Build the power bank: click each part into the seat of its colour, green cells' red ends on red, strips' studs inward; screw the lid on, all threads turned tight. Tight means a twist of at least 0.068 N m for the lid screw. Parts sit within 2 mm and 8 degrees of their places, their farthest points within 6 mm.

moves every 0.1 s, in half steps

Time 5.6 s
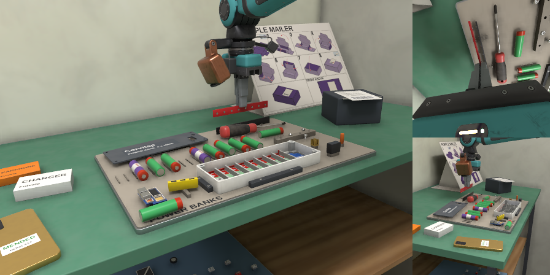C519 R521548451500600500548500412002

R492488381
R489496366
R488498364
R488498362
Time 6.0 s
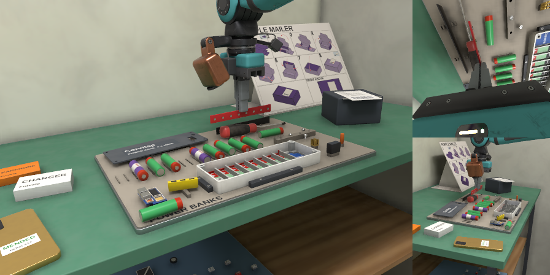C519 R519546429500600501548500412002

R488498362
R490498361
R490500363
R491506375
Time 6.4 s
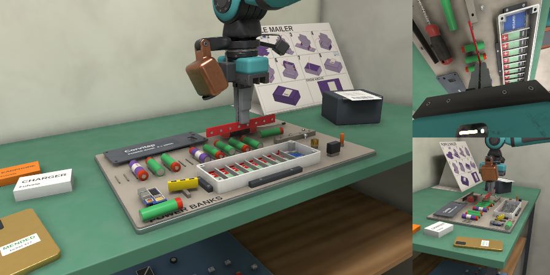C519 R517547405500600501548500412002

R490514392
R493522428
R496524460
R499518486
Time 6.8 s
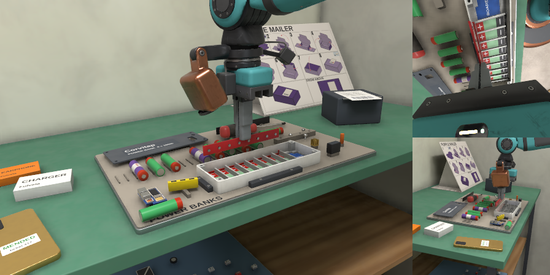C519 R516550390500600500548500412002

R501510494
R502504498
hold
hold
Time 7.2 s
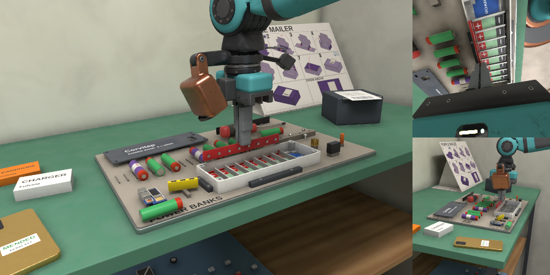C519 R516552390500600500548500412002

hold
R502502500
R502508500
R502512500
R500514500
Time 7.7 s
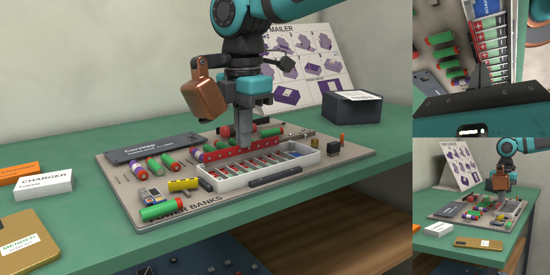C519 R516553390500600500548500412002

R500514500
R500514500
R502512500
R502508500
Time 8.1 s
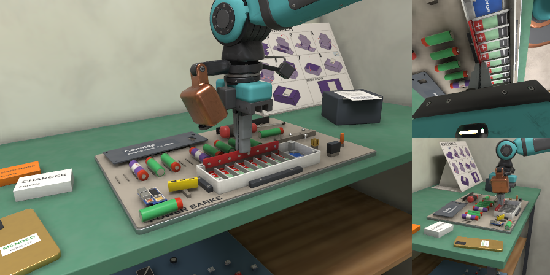C519 R516556390500600500548500412002

hold
hold
hold
R502498498500500500510
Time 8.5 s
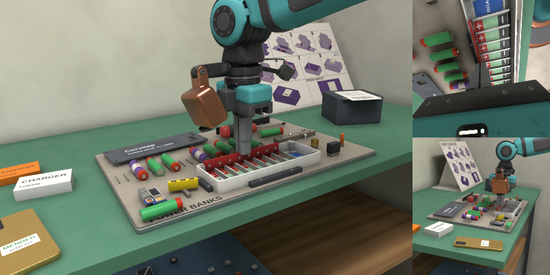C519 R516556390500600500548500412002

R502498498500500500507
hold
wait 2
R502494498
R503490495
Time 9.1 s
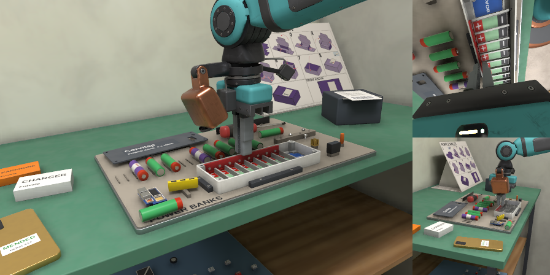C519 R516556390500600500548500412007

R506490489
R511494483
R510500482
R509504486
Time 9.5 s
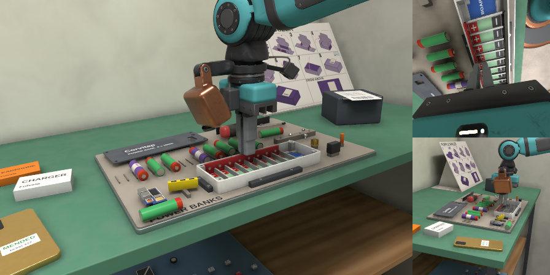C519 R517556388500600500548500412007

R505506493
R502508498
R502510500
R502512498
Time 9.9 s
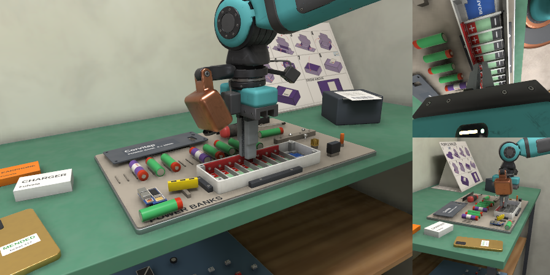C519 R517557387500600500548500412007

R502514498
R502516498
hold
R502514498
hold
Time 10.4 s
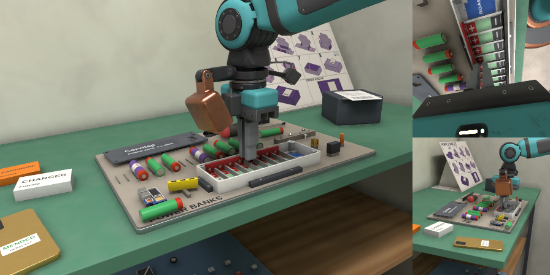C519 R517558387499600501548501412007

hold
R502502498
R502488498
R500470502
R502454510500500498507
R505456536500500500500
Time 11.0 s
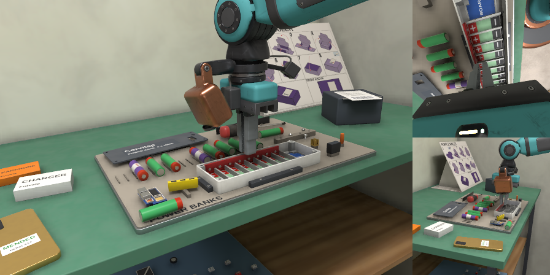C519 R517554388500600500548500412007

R507468566
R508484596
R509492614500498500500
R511496624
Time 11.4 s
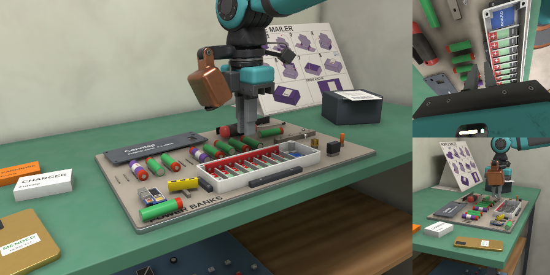C519 R518550402500600499548500412014

R512498626
R512498628
R512498628
R512498628502498500500
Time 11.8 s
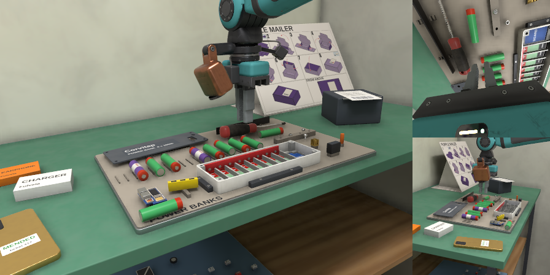C519 R520550422500600499549500413014

R511500624
R511506612
R509514594
R507520562
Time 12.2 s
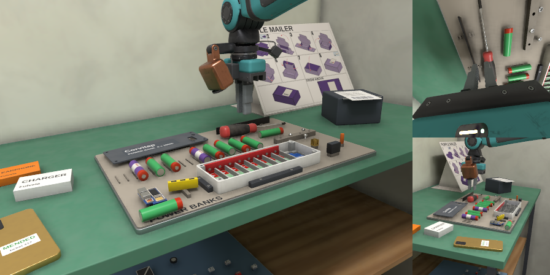C519 R522551446500600499550500413014

R503522532
R502514510
R500506500
hold
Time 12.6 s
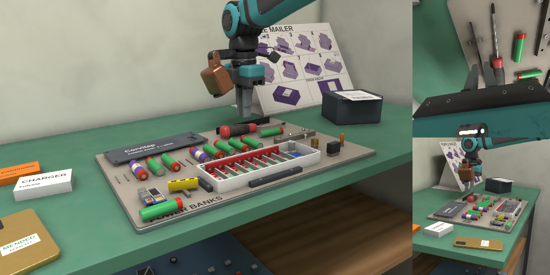C519 R523555450500600500550500413014

hold
hold
R502506498
R502514500
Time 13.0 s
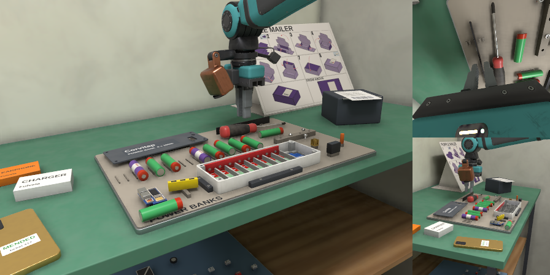C519 R522555450500600500550500413014

R502520500
R502518500
R502512498
R502506498
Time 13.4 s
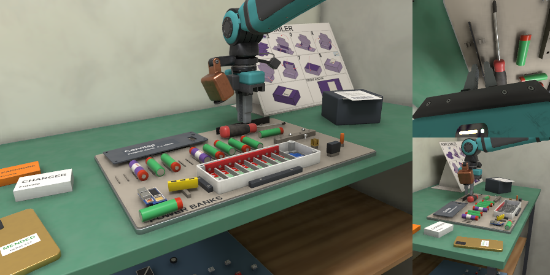C519 R523558450500600500550500413014

R500502498
R500500498
R500498498500498500486
hold
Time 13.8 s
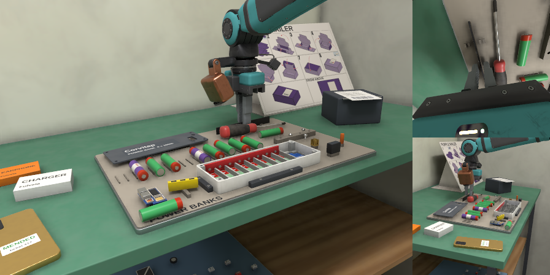C519 R523559450500600500550500413003

hold
hold
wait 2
R502486498
R502470498
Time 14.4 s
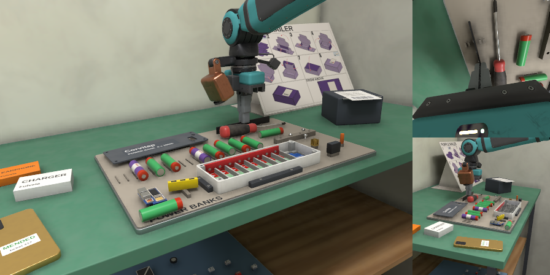C519 R523558450500600500550500414002

R502450498
R501438494
R501442473
R501456445
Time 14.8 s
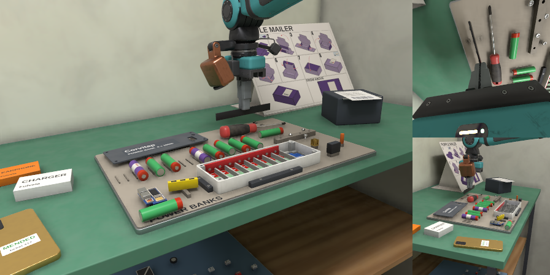C519 R523549448500600500550500414002

R502474412500502500500
R503486387
R504494371
R505498364
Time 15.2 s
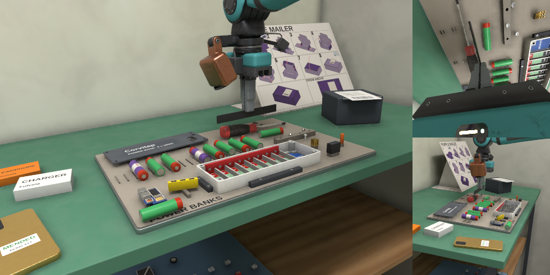C519 R523546428500600500550500413002

R504498362500502500500
R502498363
R502498363
R502498363
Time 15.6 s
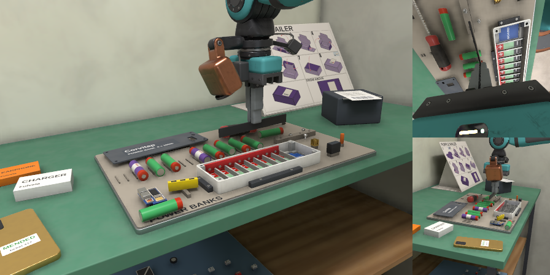C519 R523546404500600501549501413002

R505498364
R505498366498502500500
R504506379
R503514397
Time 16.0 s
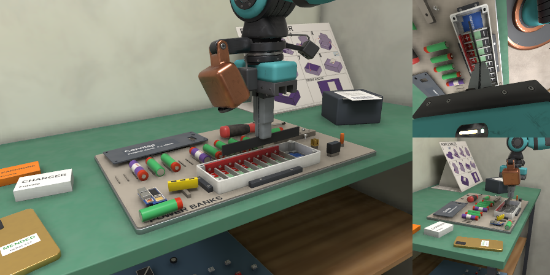C519 R524547382500600501548500412002

R502522430
R501522463
R501518485
R499510496
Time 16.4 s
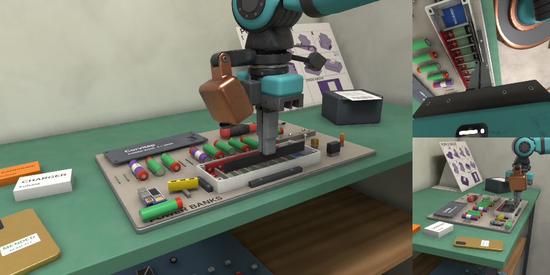C519 R524551375500600500548500412002

hold
hold
hold
R502504500
R502510498
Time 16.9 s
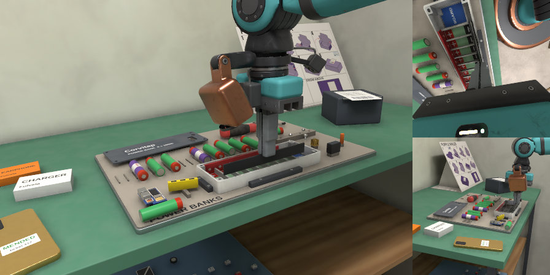C519 R524552375500600500548500412002

R502516498
R502516498
R502516498
R502514498
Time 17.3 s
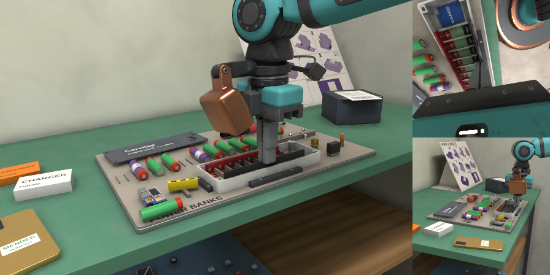C519 R524555375500600500548500412002

R502510498
R502508498
hold
hold
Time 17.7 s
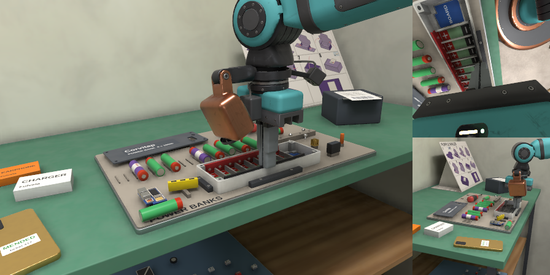C519 R524557375500600500548500412002

hold
R502498498500500500510
R502498498500500500507
hold
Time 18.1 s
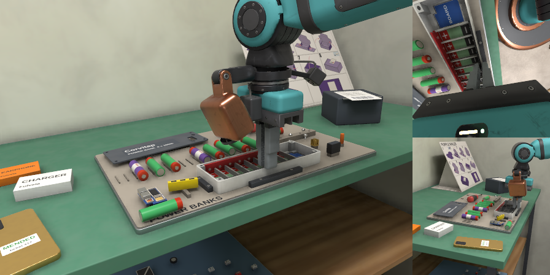C519 R524557375500600500548500412007

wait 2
R500494500
R499490504
R494490509
R493494516
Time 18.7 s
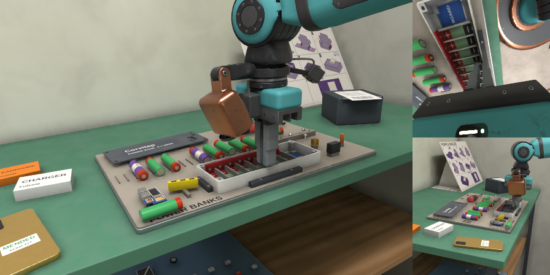C519 R524556376500600500548500412007

R493500514
R494504511
R497506505
R500508500
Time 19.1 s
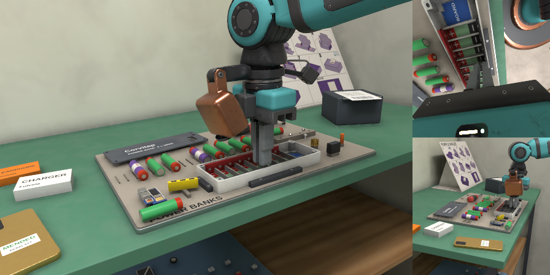C519 R522557378500600500548500412007

R502510498
R502512498
R502514500
R502516498
hold
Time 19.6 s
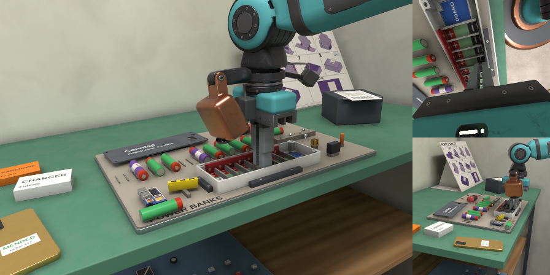C519 R523558378500600500548500412007

hold
R502504500
R502492498
R500474498500498500500
R493456495502492500540
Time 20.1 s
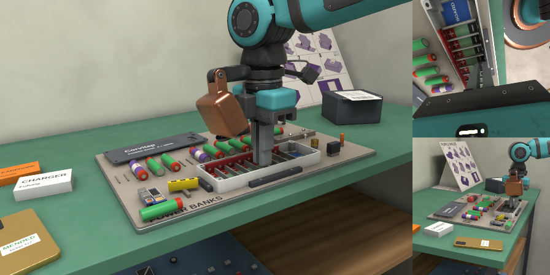C519 R522556378500600499549499413007

R476454491502472500540
R455466481500448500540
R431482473500422500500
R414492467500406500500
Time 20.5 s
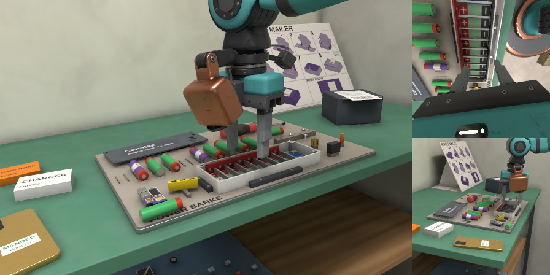C519 R514550375501600500575500433056

R404498462500396500500
R402500461498392502500
R404506462498394500500
R414510467498402502500
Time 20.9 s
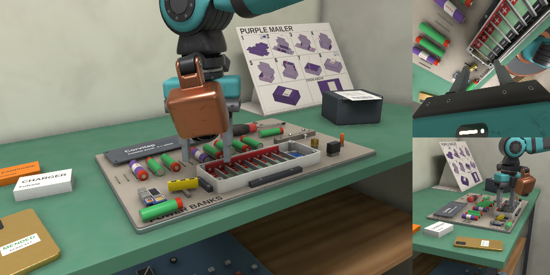C519 R497551368501600500600499492056

R433516473500426500500
R455518481500450502500
R478512490500474500500
hold
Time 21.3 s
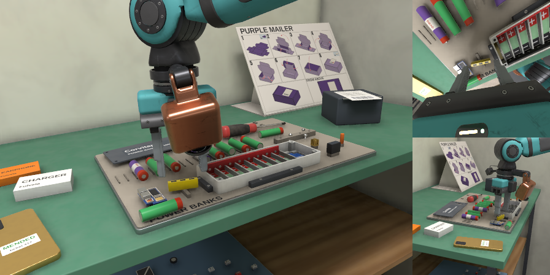C519 R489554365501600501598499522056

hold
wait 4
R504498499
hold
hold
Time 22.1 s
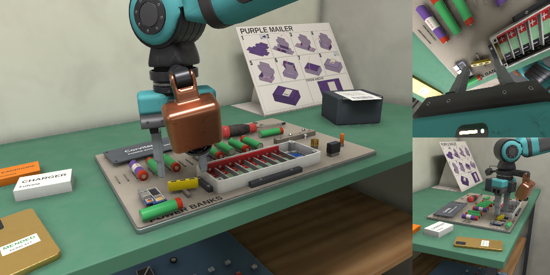C519 R489554366501600500598499522056

hold
R500506500500500502500
R500512500
R500516498
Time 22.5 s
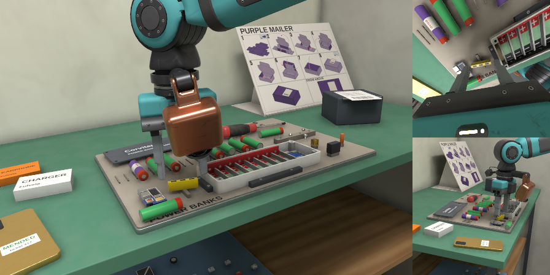C519 R489555366500600500598500522056

R502514498
R502512498
hold
R502502500
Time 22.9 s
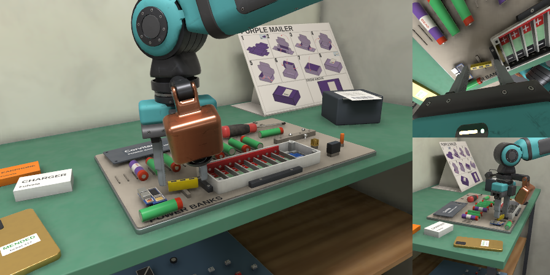C519 R489558366500600500598500522056

hold
R502498500498500500489
hold
hold
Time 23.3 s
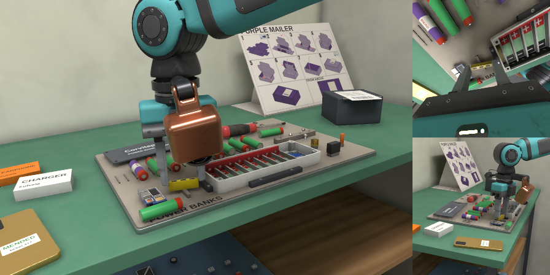C519 R489558366500600500598500522048

hold
R502498498500500500496
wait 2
R502498500
R502496500
R502486500
R502472500
R502454500502502500500
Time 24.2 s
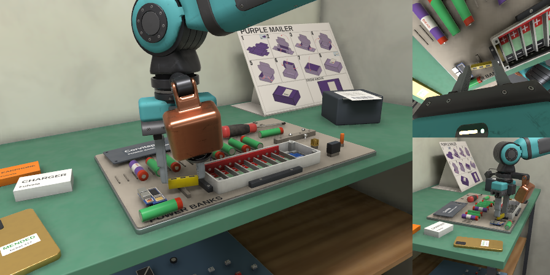C519 R489556366500600499598500522048

R504444501502510500500
R511450504500532500500
R518466509500560500500
R527482513500588500500
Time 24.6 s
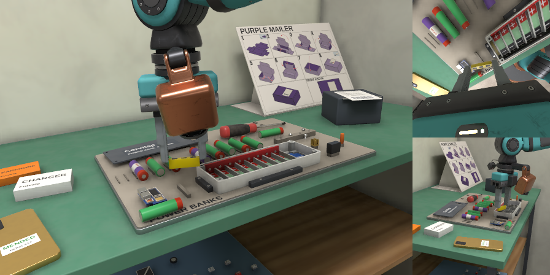C519 R490548366500600500600500505048

R532492516500606500500
R536496517500614500500
R537498519500616500500
R534506516502606500500
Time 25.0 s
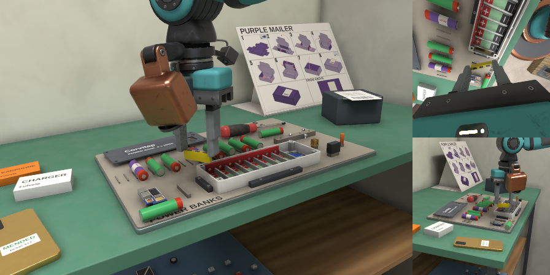C519 R496547370500600500582500442048

R529514514502592500500
R520522508502562500500
R511522504500534502500
R504518501
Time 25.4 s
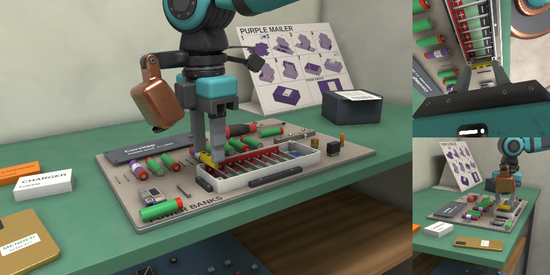C519 R500550372500600500550500413048

R504510499500504500500
R502504498
hold
hold
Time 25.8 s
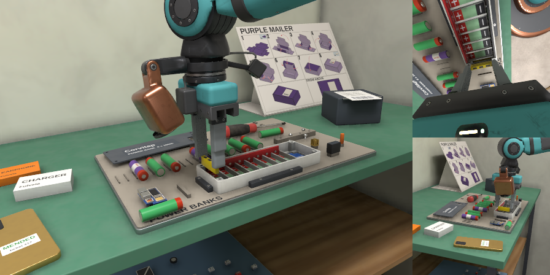C519 R500552372500600500548500412048

R502498500
hold
R502500500
R502508500
R502516500
R500520500
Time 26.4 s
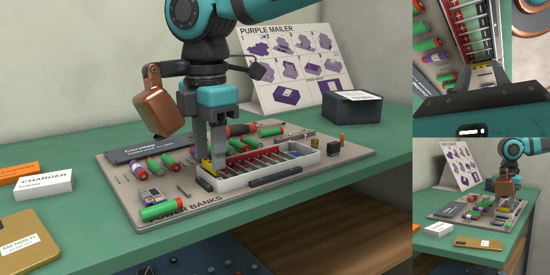C519 R500553372500600500548500412048

R500518498
R502514498
R502510498
hold
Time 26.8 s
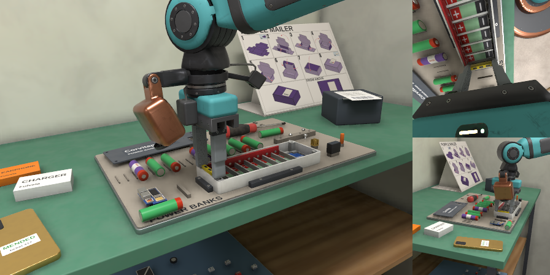C519 R500556372500600500548500412048

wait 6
R500500498
hold
hold
R500498498500500502510
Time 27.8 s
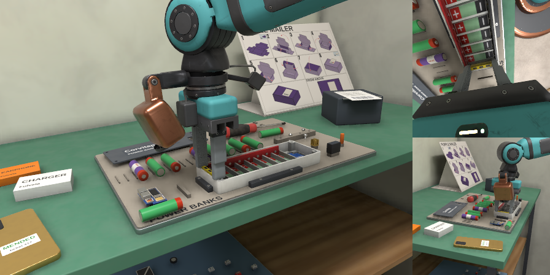C519 R500557372500600500548500412051

R500498498500500502505
hold
hold
R502494500
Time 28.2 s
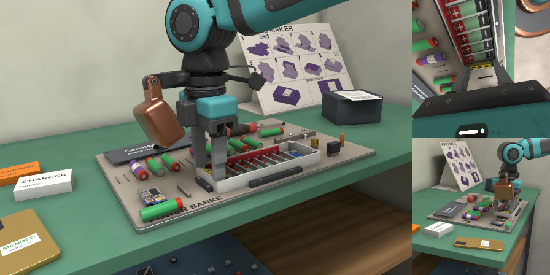C519 R499557372500600500548500412053

R502488500
R502482498
R502484498
R502488498
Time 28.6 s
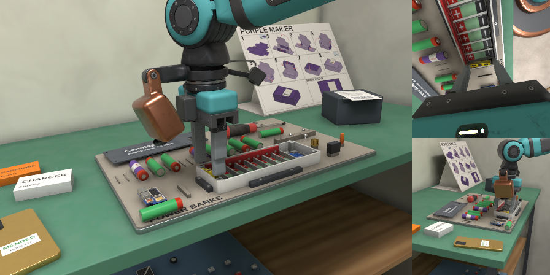C519 R499555371500600500548500412053

hold
hold
R502498500500500500467
hold
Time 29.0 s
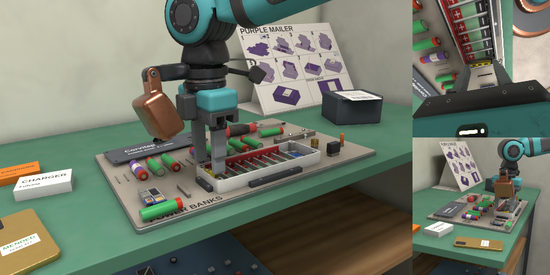C519 R500554372500600500548500412040

hold
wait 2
R502500498
R502504498
R502506498
